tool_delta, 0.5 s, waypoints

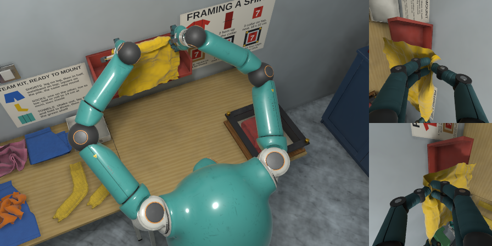R -35 879 1052, -34 63 70, 27 78 -57, 0, tips 0 -7 143, 12 8 145, -12 8 146. L -240 874 965, -32 63 71, -26 -78 58, 0, tips 0 8 143, 12 -8 145, -12 -8 145. Base. Camera 1491, 1 81 59, 100 -1 0

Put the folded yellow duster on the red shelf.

R503496667520501501500t500517491i500484492m500484493 L499511661480500499500t500482490i500516492m500515493 B500500500
